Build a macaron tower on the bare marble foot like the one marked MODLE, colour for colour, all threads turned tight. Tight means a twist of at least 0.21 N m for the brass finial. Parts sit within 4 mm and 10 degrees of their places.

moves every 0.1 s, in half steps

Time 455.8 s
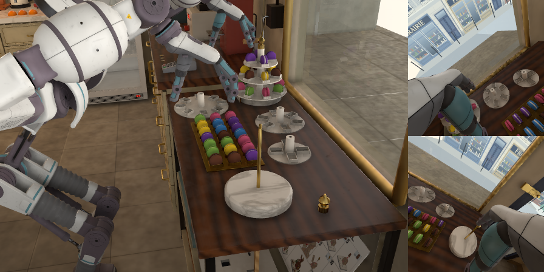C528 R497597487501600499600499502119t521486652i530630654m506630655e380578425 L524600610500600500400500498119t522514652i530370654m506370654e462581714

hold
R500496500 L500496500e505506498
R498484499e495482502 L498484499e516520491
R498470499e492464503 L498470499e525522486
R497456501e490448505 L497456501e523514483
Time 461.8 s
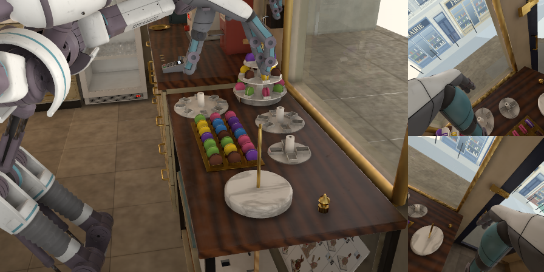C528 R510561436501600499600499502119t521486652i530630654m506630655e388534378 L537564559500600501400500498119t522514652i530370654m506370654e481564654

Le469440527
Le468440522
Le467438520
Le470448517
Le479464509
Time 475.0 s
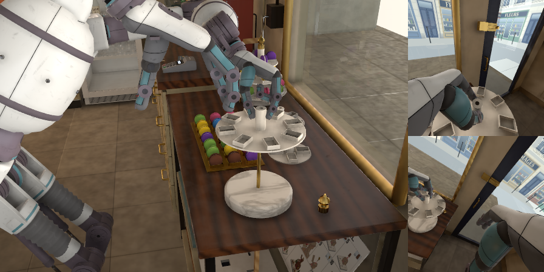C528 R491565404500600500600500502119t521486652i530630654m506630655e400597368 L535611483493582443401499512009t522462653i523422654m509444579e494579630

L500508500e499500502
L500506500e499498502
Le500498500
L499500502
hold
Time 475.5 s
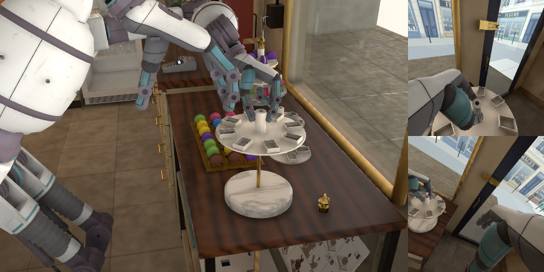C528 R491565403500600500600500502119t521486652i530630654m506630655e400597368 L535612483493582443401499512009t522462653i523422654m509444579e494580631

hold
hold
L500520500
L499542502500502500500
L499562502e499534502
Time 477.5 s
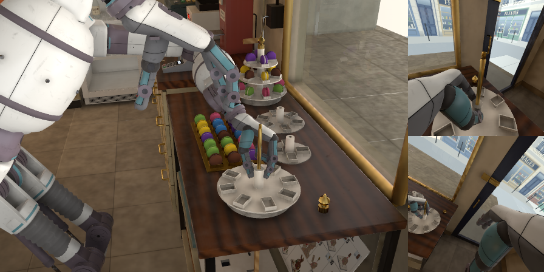C528 R491565403500600500600500502119t521486652i530630654m506630655e400596368 L534656483492582443401500513009t522462653i523422654m509444579e492606631

L500500500t501490497i501510497
Lt500499500i500501500
Lt500501500i500499500
hold
Lt500501500i500499500
hold
Lt500505500i499495500m500500501
Lt500508500i499491500m500501506
Li499493500m500500507
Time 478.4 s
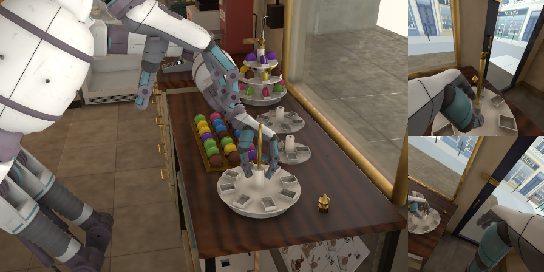C528 R491565404500600500600500502119t521486652i530630654m506630655e400597368 L534656483492582444401500513021t522471653i522413655m509445583e492606631

Lt500503500m500500507
Lm500500507
Lm500502505
L501488509m500501505
L503466525m500500502
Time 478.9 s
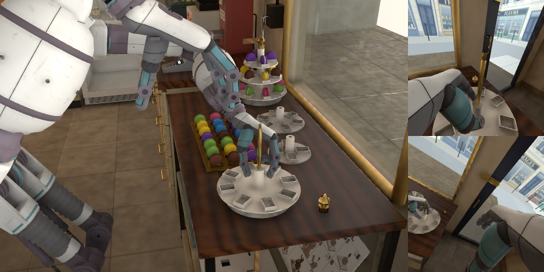C528 R491565403500600500600500502119t521486652i530630654m506630655e400597368 L535654484492582444401500513023t522472653i522412655m509446592e492606631

L506452541504508500500m500500502e494450538
L506452552511526498500e494422545
L506468562519544494500e490410550
L506490575524554492500e483418551
L503506587526560488500e479434550
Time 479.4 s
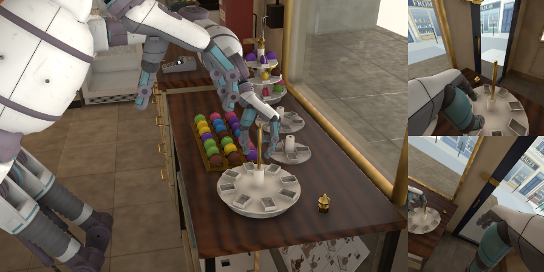C528 R491565403500600500600500502119t521486652i530630654m506630655e400597368 L535647500481590460409500542023t522472653i522412655m509446593e489589642

L502514591525562486500e477452549
L499520594523562483500e475474548
L497516593522560481500e473488548
L497518593520562480500e474502546
L495522592517562479500e475514544
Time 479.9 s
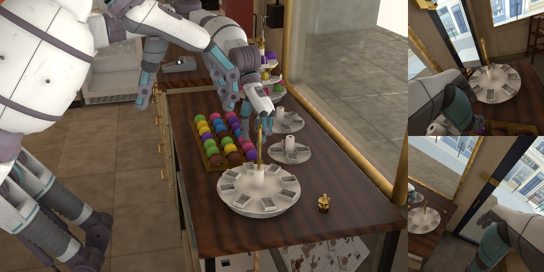C528 R491565404500600500600500502119t521486652i530630654m506630655e400597368 L534652524484598488443501582023t522472653i522412655m509446593e483582654

L495522586515560478500e472520545
L495520575511556476500e475520538
L495518558510548480500
L495518541506536485500
L499510521504522491500
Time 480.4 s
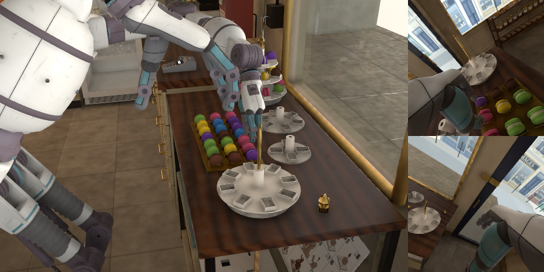C528 R491565404500600500600500502119t521486652i530630654m506630655e400597368 L534656540500600499481501598023t522472653i522412655m509446593e477587663

L499506508
hold
L500500500
hold
Lt500498500i500502500
L497506501t500495500i501505500
L497512503i501505500
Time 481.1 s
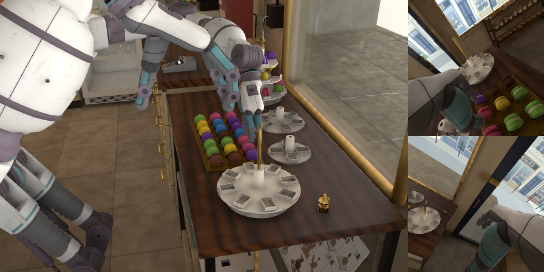C528 R491565404500600500600500502119t521486652i530630654m506630655e400596368 L534657541500600500483500598020t522470653i522414655m509446593e477588664

L497514503t499500500i500501500
L499512502t500494499i501507499m500500498
L500512500t499500500i500502500m499500500
L500512500t500498500i500503500
L500516500t500501500i499498500m500500501
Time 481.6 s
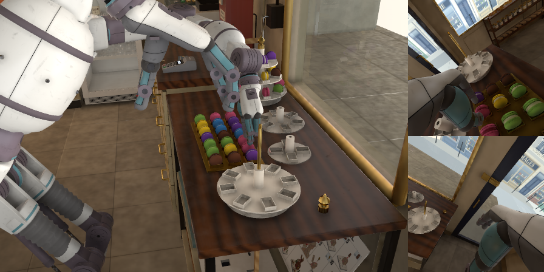C528 R491565404500600500600500502119t521486652i530630654m506630655e400596368 L533660541500600500483500598014t521466653i523419655m508446593e477590664

L500522500
L500528500e501508498
L500526500e501506498
L500516500
hold
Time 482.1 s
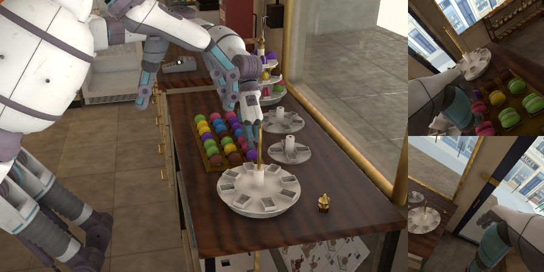C528 R491565404500600500600500502119t521486652i530630654m506630655e400597368 L533666541500600500483500598014t521467653i523418654m509446593e477592663

hold
hold
hold
Lt500497500i500503500
Lt500496500
Li500504500
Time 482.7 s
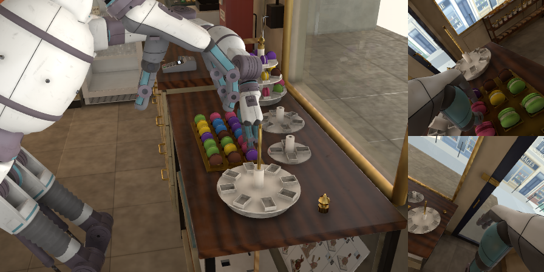C528 R491565404500600500600500502119t521486652i530630654m506630655e400597368 L533666541500600500483500598010t521464653i523420655m509446593e477592663

Lt500497500i501504500
Lt500502500i500501500
Lt500499500i500502500m500500499
Lt500495499i500504499m500500496
hold
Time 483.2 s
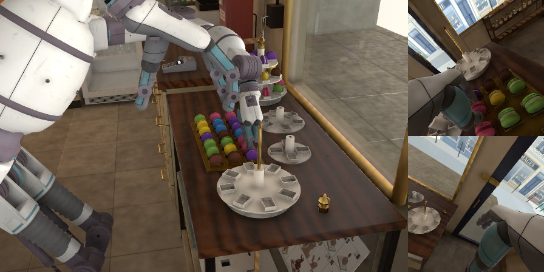C528 R491565403500600500600500502119t521486652i530630654m506630655e400597368 L533666541500600500483500598009t521463653i523422655m509446590e477592663

Lt501494499i501506498m500500496
L500496500m500500496
L500474500500498500500i501505499m500500496
L501448498499494502500m500500496
L506416485499480502500t500495499m500500496e502448501
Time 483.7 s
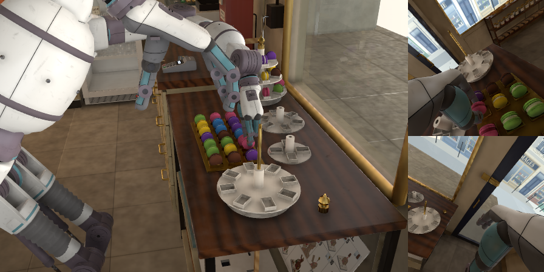C528 R491565404500600500600500502119t521486652i530630654m506630655e400597368 L533659541499600500480500598008t522462653i524422655m509446584e476590664

L509394469500462506500e508426490
L517386444500454506500m500499497e521418467
L525394424498452506500e531424447
L529408406498456506500e541432426
L533416397497458503500e541432415
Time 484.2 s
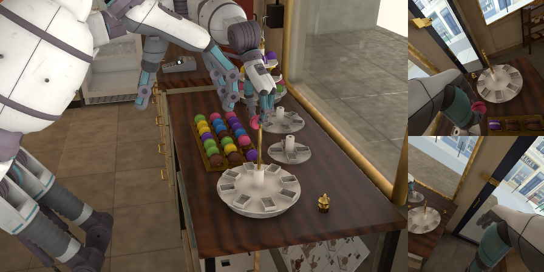C528 R491565404500600500600500502119t521486652i530630654m506630655e400596368 L538635526495600497447500585009t521463653i524422655m509445581e482571654

L532424392497460503500e541438404
L531422390497460501500e536438398
L525432388497460503500e533444391
L522434384495460502500e528446387
L513440381496458500500e521444384
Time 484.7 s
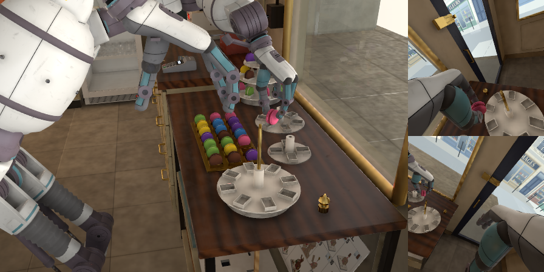C528 R491565404500600500600500502119t521486652i530630654m506630655e400596368 L546615495493599492419499559009t521463653i524422655m509445581e492557628

L504442377496454500500e515444375
L481482381496450500500e511458376
L463518390494446500500e507472381
L456568413494448500500e508498394
L464602437494452500500e512528412
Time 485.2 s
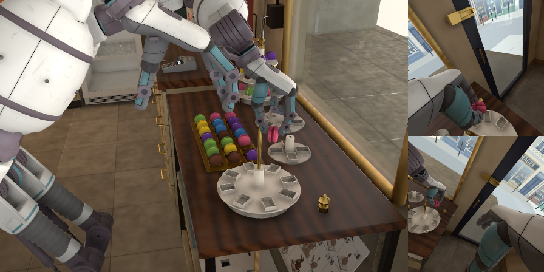C528 R490565403500600500600500502119t521486652i530630654m506630655e400596368 L541615470496599485403499523009t521463653i524422655m509445581e495548598

L477628459494456500500e516554425
L488632470494460500500e514558430
L494620476496466499500e515566439
L494604481496472499500e514592456
L495576485498480499500e514600475
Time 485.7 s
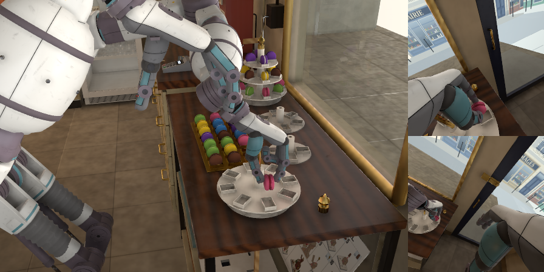C528 R491565403500600500600500502119t521486652i530630654m506630655e400597368 L538647461502598480401500488009t521463653i524422655m509445581e499565582

L498552493498486499500t502495499e509586486
L499526497e505552493
L500510500e502524501
hold
hold
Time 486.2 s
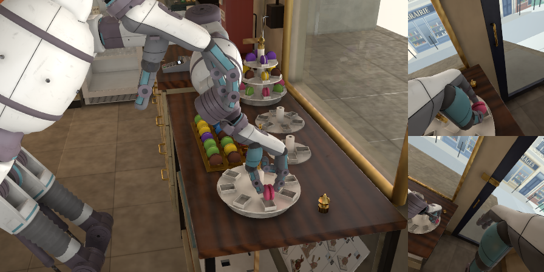C528 R491565404500600500600500502119t521486652i530630654m506630655e400597368 L538652461503598479401500484009t522463653i524422655m509445581e500577581

hold
L500512500500498500500e502528501
L500524500500496500500e502554501
L499532502500496500500e502562501
L502524501e500544500
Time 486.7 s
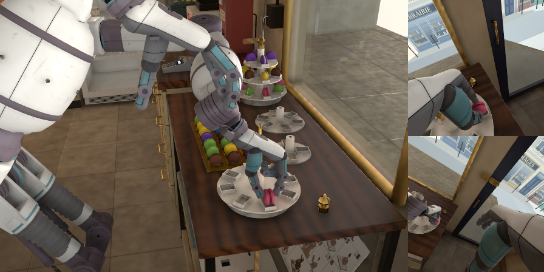C528 R491565403500600500600500502119t521486652i530630654m506630655e400597368 L538656461504598480402500482009t522463653i524422655m509445581e500585581

L500518500e499528502
hold
hold
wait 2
Lt500498499i500502499
Lt500501500i500500501
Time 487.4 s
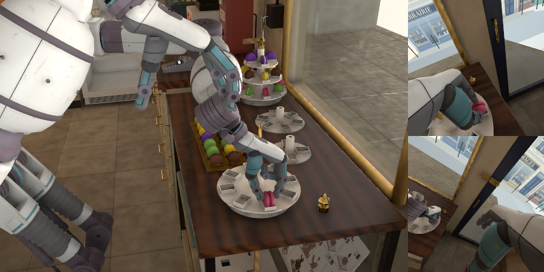C528 R491565404500600500600500502119t521486652i530630654m506630655e400597368 L538657461504598479402500482009t522463653i524422655m509445581e500588581

Li500499500
hold
Lt500501500i500499499
L500500500t500502500i500499500
Lt500503500i499498500
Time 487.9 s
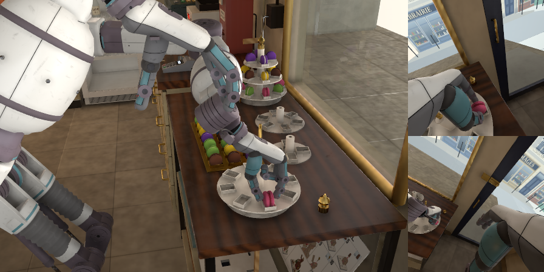C528 R491565403500600500600500502119t521486652i530630654m506630655e400597368 L538658461504598480402500482012t522465653i524420655m509445581e500588581

Lt500502500m500500501
L500486500i500498500m500501506e500508504
L500460500m500500506e500516504
L495432502502508501500i500499500m500500505
L488410504504524501500m500498504
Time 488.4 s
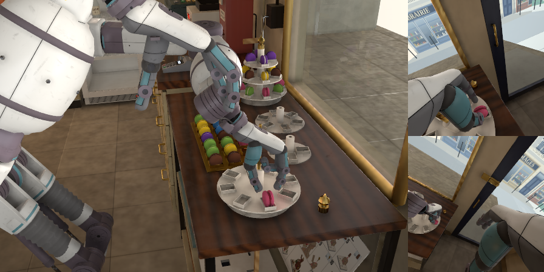C528 R491565403500600500600500502119t521486652i530630654m506630655e400597368 L537648461503598480401500486015t522466653i523417655m509445587e500589582

L467412513504540500500m500500503
L438430528506554500500m500500503e503454572
L415458549509562499500e499464592
L408476568509566499500m500500502e495476609
L415496588508564501500m500500502e489492624
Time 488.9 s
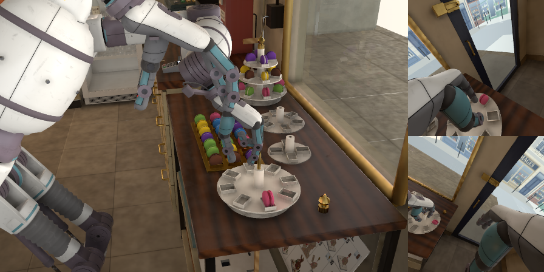C528 R491565403500600500600500502119t521486652i530630654m506630655e400597368 L519635472497599487406501534015t522466653i523417655m509445591e500579601

L431510602506562500500e481504634
L450522616506560500500m500501502e472510641
L465528621506556500500e463514649
L477534624504552500500e454516645
L483536624505550498500e446516636
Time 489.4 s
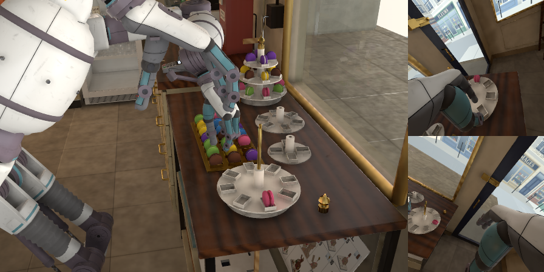C528 R491565404500600500600500502119t521486652i530630654m506630655e400597368 L508640501496600495433501574014t522466653i523417655m509446593e492581636

L487542624505550498500e440514629
L490546622503550497500e435516621
L490550616503550497500
L489552607503548497500
L487552585503542499500
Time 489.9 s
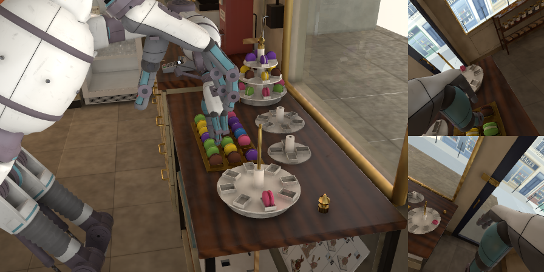C528 R491565404500600500600500502119t521486652i530630654m506630655e400597368 L505652530500600499470501595014t522466653i523417655m509446593e477586664

L488546560503534499500
L491534535502522501500e481510523
hold
hold
L500502500
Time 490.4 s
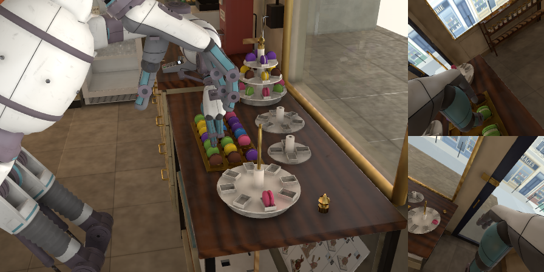C528 R491565403500600500600500502119t521486652i530630654m506630655e400597368 L504657536500600500483500599014t522466653i523417655m509446593e472588670

L500502500500500500500
L499504502
L500518500
L500532500500498500500
L500542500
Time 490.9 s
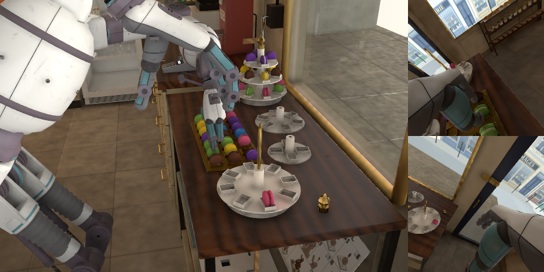C528 R491565403500600500600500502119t521486652i530630654m506630655e400597368 L504661536500600500482500598014t522466653i523417655m509446593e472590670

L500538500
L500524500
hold
hold
hold
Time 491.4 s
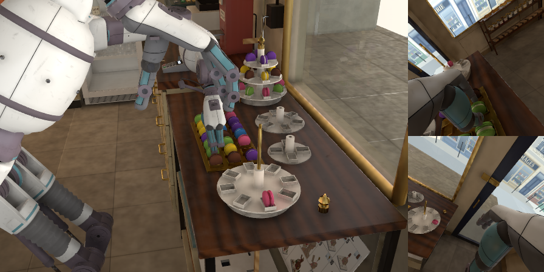C528 R491565403500600500600500502119t521486652i530630654m506630655e400597368 L504666536500600500482500598014t522466653i523417655m509446593e471593670

hold
Lt499497500i500504500
Lt499496500i500505500
Lt500496500
Lt500496500i501505500
Lt500499500i500503500m500500499
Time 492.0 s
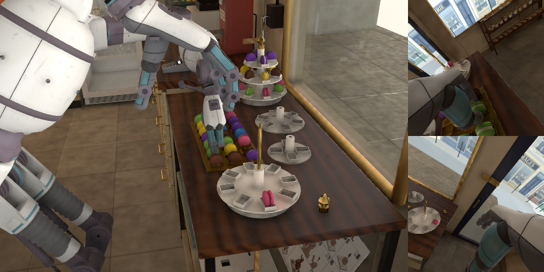C528 R491565404500600500600500502119t521486652i530630654m506630655e400597368 L504666536500600500482500598009t521463653i523422655m509446593e471593670

Lt501496499i501506498m500500497
Lm500501496
L500498500t501493498i501507498m500501496
L500482500i501506499m500500496
L500456500m500500496e502470501
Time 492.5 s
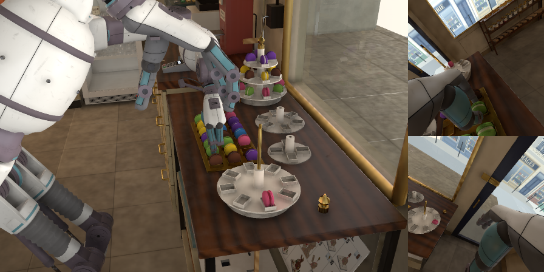C528 R491565404500600500600500502119t521486652i530630654m506630655e400597368 L504663536500600500482500598008t522463653i524423655m509446587e471593670

L509434493500504500500m500500496
L524422481502508501500
L552434460502514501500t500494499m500500497
L580464436500518500500
L598492422500520500500m500499497e565508403
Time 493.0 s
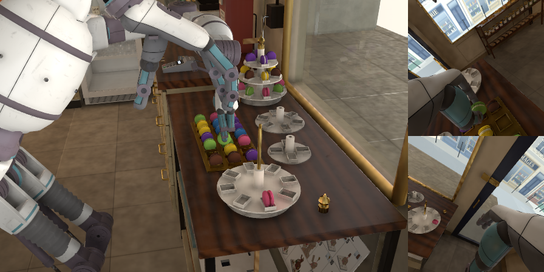C528 R490565404500600500600500502119t521486652i530630654m506630655e400596368 L516649527500600500493500600008t521463653i524423655m509446583e478586662

L604502418500520500500e565512392
L603500415500520500500e560516386
L597502413500522500500e554524381
L591502406499526497500e552520368
L583502399499528497500
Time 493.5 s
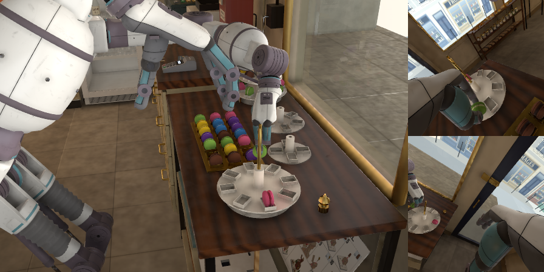C528 R491565404500600499600500502119t521486652i530630654m506630655e400596368 L540650505499600500513500599008t521463653i524423655m509445581e494591632

L565506390501532498500
L546502378501538496500e527516333
L525506377501544496500e517510325
L513506381500546496500e507502325
L512508402501542498500
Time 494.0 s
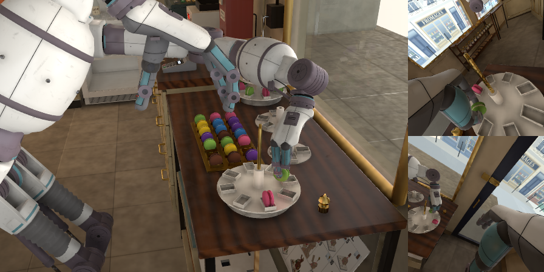C528 R491565403500600500600500502119t521486652i530630654m506630655e400596368 L550651476499600500547501588008t521463653i524423655m509445581e500595590

L515506427501534498500
L512506457501522498500
hold
L502500501
hold
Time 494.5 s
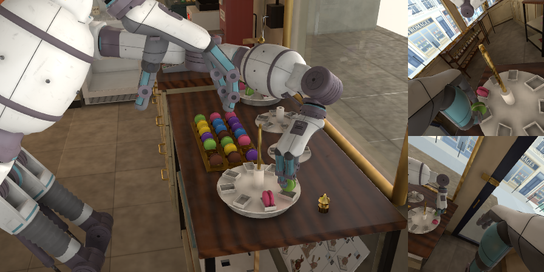C528 R491565404500600500600500502119t521486652i530630654m506630655e400597368 L552652468500600500558500581008t521463653i524423655m509445581e498595569

hold
L502514501501494498500
L506526502500492500500
L505532504500492500500t502493499m500499500
L502526501
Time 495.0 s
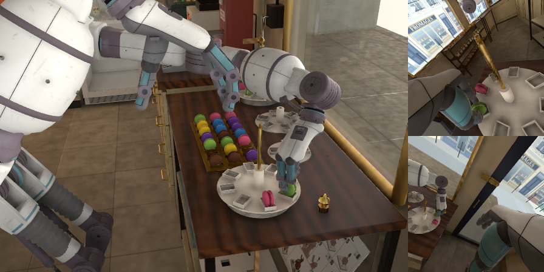C528 R491565403500600500600500502119t521486652i530630654m506630655e400597368 L552657468500600500555500584008t521463653i524423655m509445581e498598571

L500516500
hold
hold
hold
hold
Lt500497499i500503499
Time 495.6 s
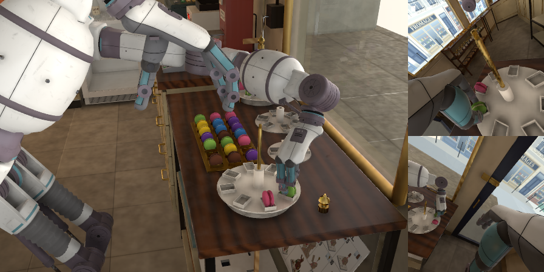C528 R491565404500600500600500502119t521486652i530630654m506630655e400597368 L552658468500600500555500584009t522463653i523422655m509445581e498599571

Lt500501500i500501500
Li500499500
hold
Lt500501500i500499500
Li500499500
Lt500504500i499496500
hold
Lt500502500m500500503
hold
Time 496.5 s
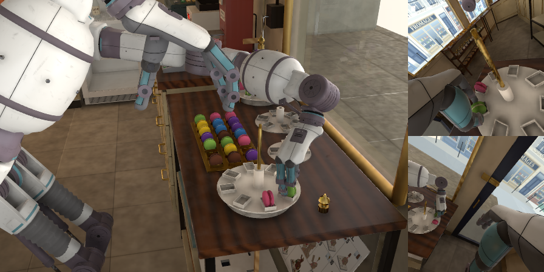C528 R491565403500600500600500502119t521486652i530630654m506630655e400597368 L552658469500600500555500584016t521468653i523417655m509445582e498599571

L500486500t500499500m500503506
L500460500m500500504e503474503
L498434510500496500500m499500503e509458523
L497420525500490500500m499500503e512454547
L496438556499480502500m500500503e509490593
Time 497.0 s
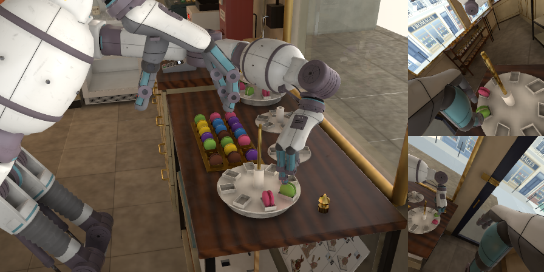C528 R491565403500600500600500502119t521486652i530630654m506630655e400597368 L552647470501600501552499585015t522467653i523417655m508446588e499592576

L491472593499468502500m500500503e508520642
L484508620499462502500m500500503e501528673
L473524629497462501500m500500503e489520682
L458522621497466501500
L442524615499470502500
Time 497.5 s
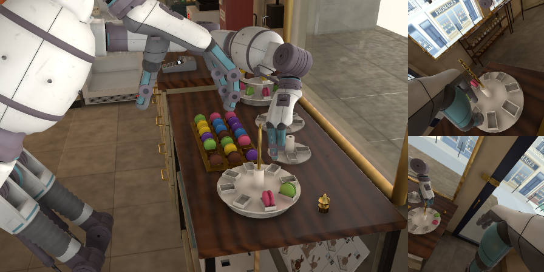C528 R491565404500600500600500502119t521486652i530630654m506630655e400597368 L547646498501600500525500597015t521467653i523417655m509446593e498596616

L430522606499474502500
L423522601499476502500e449504641
L418522597499478502500e444496631
L413518593499480502500e442490619
L410520592501480503500
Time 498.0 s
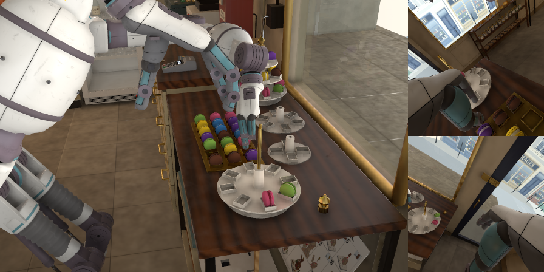C528 R491565404500600500600500502119t521486652i530630654m506630655e400597368 L527651523501600500504500600015t521467653i523417655m509446593e484596651

L408520589501480503500
L412520586499480502500
L418520582499482502500
L434518571501484503500e433496575
L453516555501486503500
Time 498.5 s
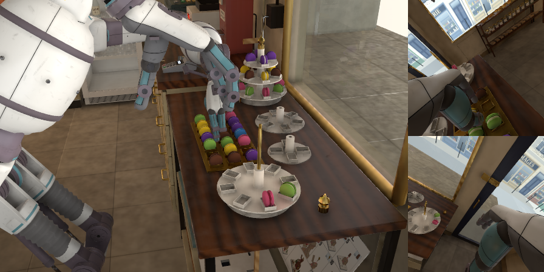C528 R491565404500600500600500502119t521486652i530630654m506630655e400597368 L505656544501600500486501599015t521467653i523417655m509446593e466596676

L473512532502490501500
L488508515
hold
hold
L501500498
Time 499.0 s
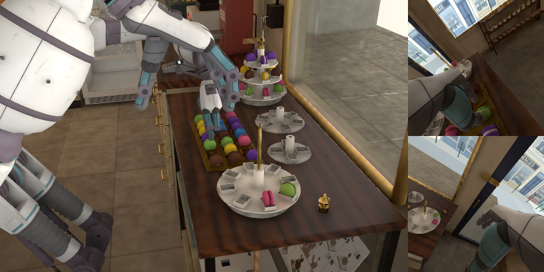C528 R491565403500600500600500502119t521486652i530630654m506630655e400597368 L501657548501600500482500598015t521467653i523417655m509446593e461596680

L500502500
L500518500
L499534502
L500542500499500502500
L502538501
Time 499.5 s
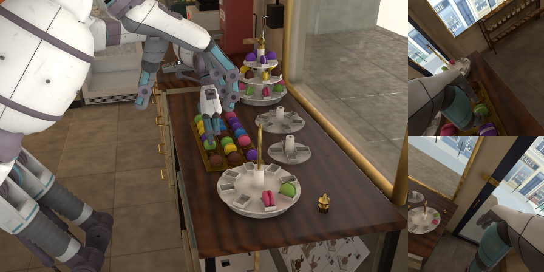C528 R491565403500600500600500502119t521486652i530630654m506630655e400597368 L501663548500600500482500598015t521467653i523417655m509446593e461599680

L500524500
L500510500
hold
L500500500
hold
